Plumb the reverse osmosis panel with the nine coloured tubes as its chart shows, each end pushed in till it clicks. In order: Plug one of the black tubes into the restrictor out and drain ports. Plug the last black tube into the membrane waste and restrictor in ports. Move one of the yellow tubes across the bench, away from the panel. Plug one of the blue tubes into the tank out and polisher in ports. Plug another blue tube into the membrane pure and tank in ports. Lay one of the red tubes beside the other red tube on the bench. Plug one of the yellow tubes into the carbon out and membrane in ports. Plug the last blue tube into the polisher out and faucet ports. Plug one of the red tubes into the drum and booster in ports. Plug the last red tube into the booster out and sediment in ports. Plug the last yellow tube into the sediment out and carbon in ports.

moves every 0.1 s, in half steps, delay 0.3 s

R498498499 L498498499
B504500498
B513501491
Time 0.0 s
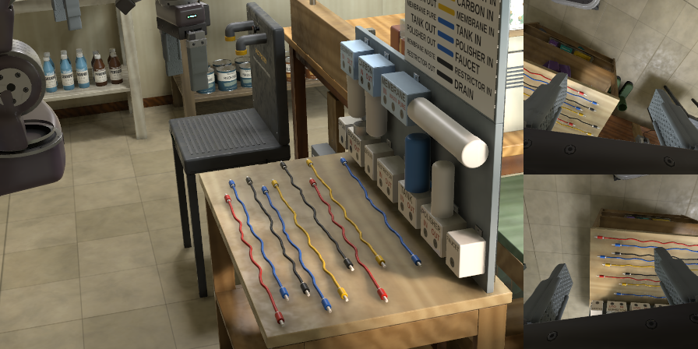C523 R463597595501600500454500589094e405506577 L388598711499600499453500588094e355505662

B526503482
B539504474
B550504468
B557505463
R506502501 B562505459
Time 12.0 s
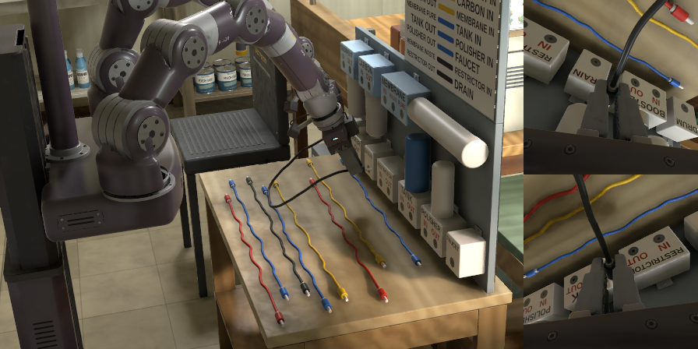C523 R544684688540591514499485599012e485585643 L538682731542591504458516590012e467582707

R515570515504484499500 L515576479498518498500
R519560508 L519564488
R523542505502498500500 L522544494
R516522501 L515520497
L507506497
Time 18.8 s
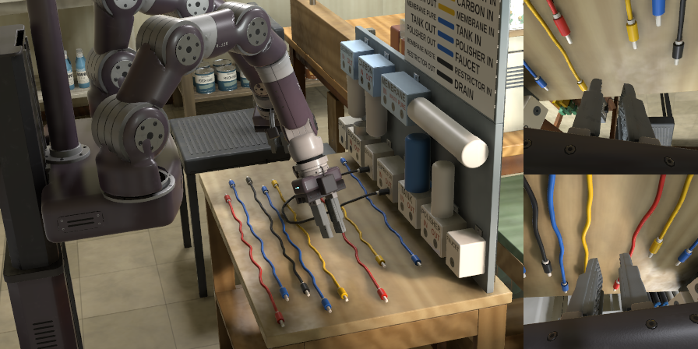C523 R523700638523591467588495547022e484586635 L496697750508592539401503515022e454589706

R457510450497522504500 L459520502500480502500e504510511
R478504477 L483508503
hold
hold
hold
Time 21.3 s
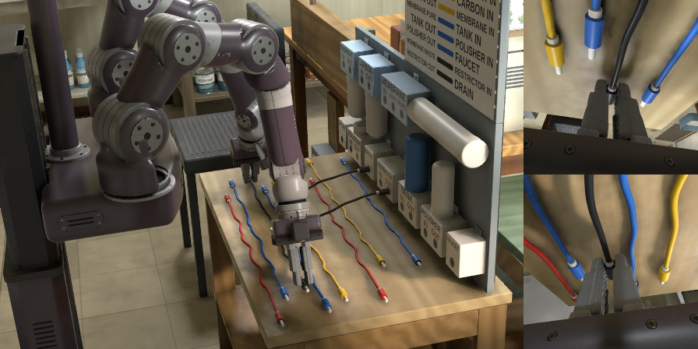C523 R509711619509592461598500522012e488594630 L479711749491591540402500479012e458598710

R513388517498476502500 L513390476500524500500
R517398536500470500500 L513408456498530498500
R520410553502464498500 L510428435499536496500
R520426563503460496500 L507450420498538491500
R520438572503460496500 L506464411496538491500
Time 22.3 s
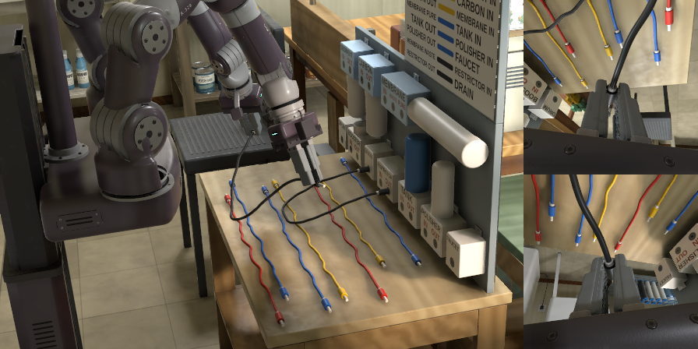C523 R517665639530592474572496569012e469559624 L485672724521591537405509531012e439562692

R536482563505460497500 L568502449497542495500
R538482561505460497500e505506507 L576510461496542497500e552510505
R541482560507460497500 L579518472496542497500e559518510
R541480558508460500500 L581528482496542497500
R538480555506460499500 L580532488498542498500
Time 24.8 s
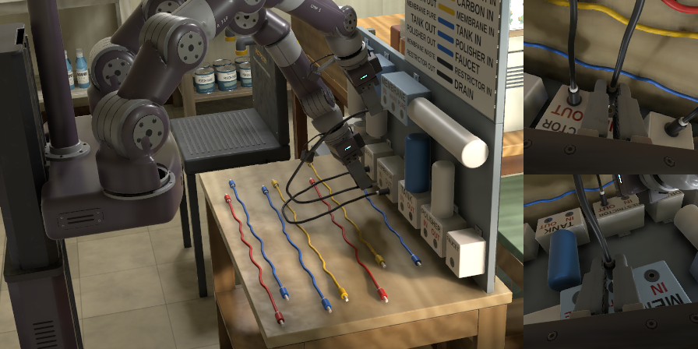C523 R553648687535591524479483596012e484567633 L548703706543590494479517596012e483594700

L498498500
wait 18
R500496498 L500498502
R502496498 L501498506500498500500
R506496499 L501498506
R508498500 L504498503
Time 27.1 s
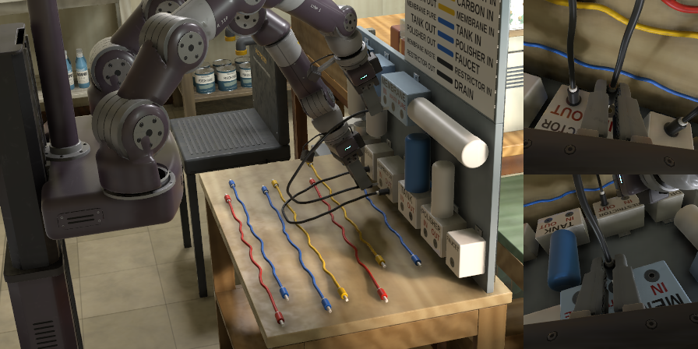C523 R553648687535591524479483596012e484567633 L548703706543590494479517596012e484594700

R512498500 L508498502
R514498501 L512498502500500498500
R516498501 L514498503
R522496503 L518496504
R527498506 L526496503
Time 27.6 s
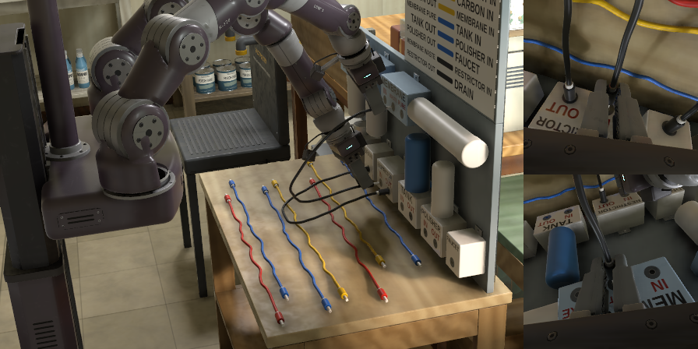C523 R555648688535591524479483596012e486569633 L549703707543590494478517596012e485594701

R531498507502500498500 L534496505
R533498507 L534498505
R535500507 L535498507
R531498507 L533498507
R527498506 L524498503
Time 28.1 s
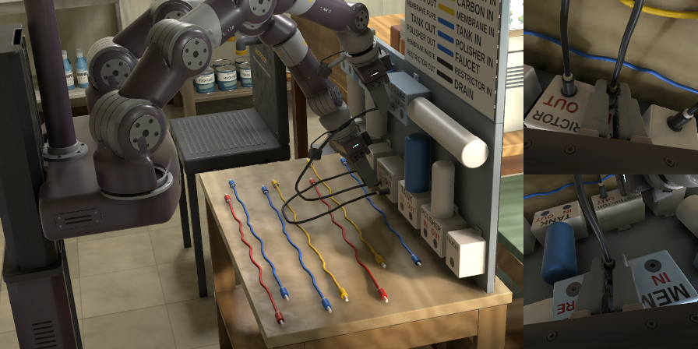C523 R559648688534591523479483596012e490574634 L552703708542590494478517596012e489595702

R516498503 L514498501
R506498499 L502498498
R502498498 L498498498
hold
hold
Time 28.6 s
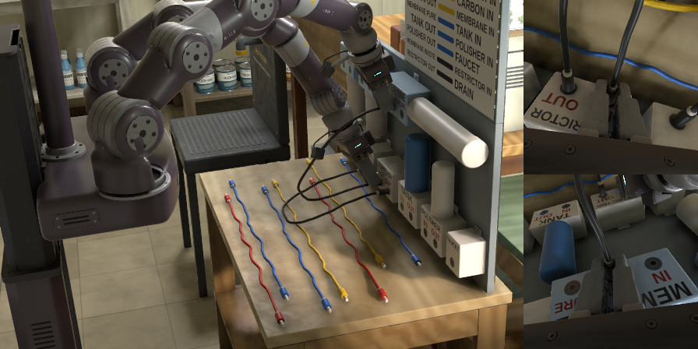C523 R559648689533592523479483596012e490575634 L553703708542590494478517596012e489596702

hold
R500498498 L498498498
R498498498 L496498497
R496498497 L495496497
hold
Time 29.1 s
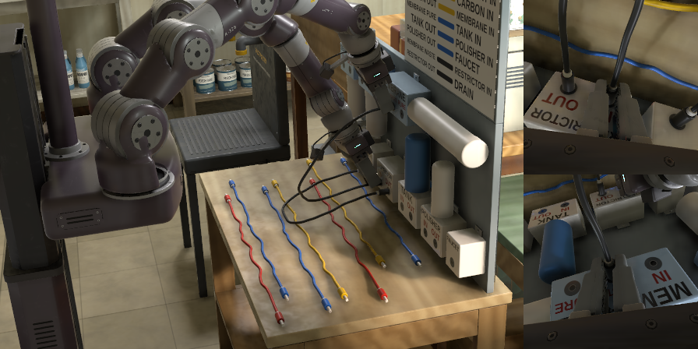C523 R559648689534591524479483596012e489572634 L553703708544590494478517596012e488595701

hold
R496496497500500500510 L495498497500500500510
hold
L496496497
hold
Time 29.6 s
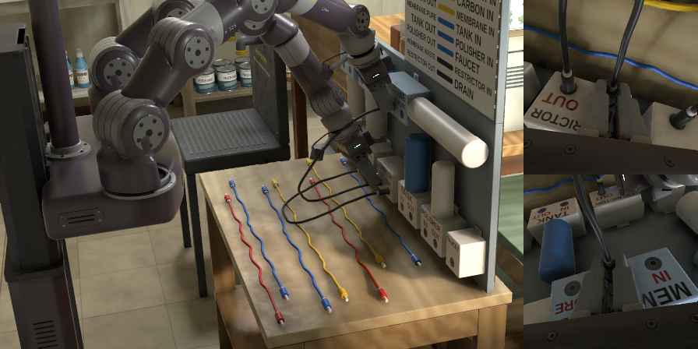C523 R559648689535591524479483596012e488571634 L553703708544590494478517596012e487595701

R497496495 L494494499
R490478480498506500500 L481474504500494500500
R482462459498514500500 L467452512502486500500
R486478442496524499500 L462454517504474503500
R494512429494534499500 L465472521504466503500
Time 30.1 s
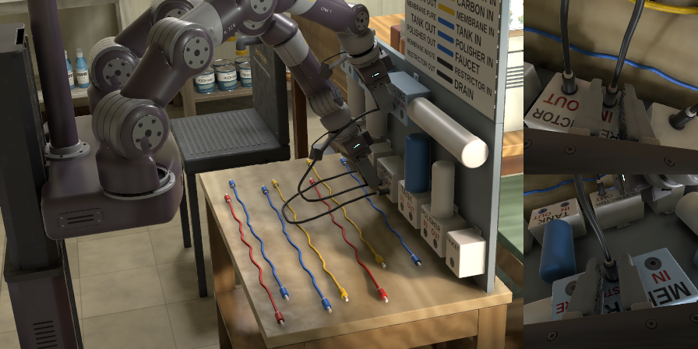C523 R559648688535591524479483596022e487570633 L552702708544590494477517596022e486592701

R501534425492538498500 L470490524504462503500
R499540426492540498500 L473496529505460505500
R488540432494540499500 L473496531505460505500
R479542434494540499500 L470498535505460503500
R472544439494540501500 L470500539504460503500
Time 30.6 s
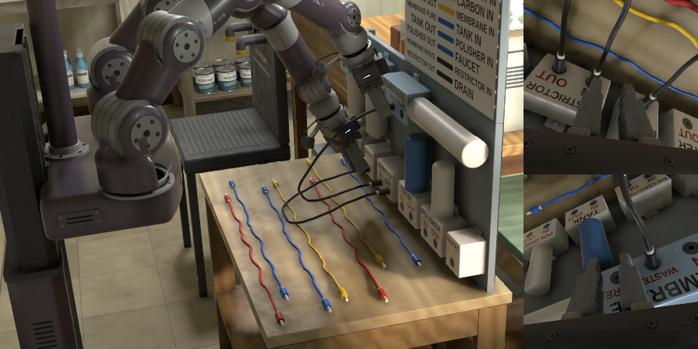C523 R557647674540591512501486599022e484565629 L545695713543590506456515589022e483584700

R471550443494540501500 L471502543504462503500
R478558446496542501500 L471504549503462505500
R488562450495540503500 L473506554503460505500
R494566452495540503500 L474508558503460505500
R498568453496540501500 L473508560504462503500
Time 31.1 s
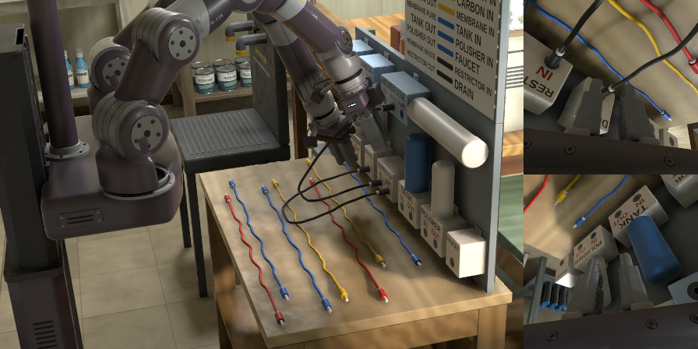C523 R552659658541591494536491593022e484566628 L539694723534591523428510568022e485581701

R500570453498540502500 L471508561504462503500
R502570453498538502500 L471508561504460503500
R503572456498538502500 L470510563501460504500
R505570456498538502500 L470510565501462504500
R504570460498538502500 L468512567501462504500
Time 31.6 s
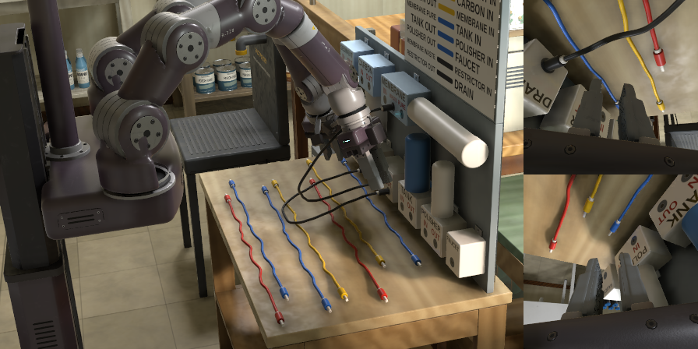C523 R551677646533592477567495574022e490577630 L532697738521592534408506539022e486584707

R501568465498538502500 L467514569504462503500
R495560487498538502500 L465516570502462502500
R489548512498538502500 L465516570502462502500
R484532536498532502500 L475514562502468502500
R482518549500524500500 L486512548502474502500
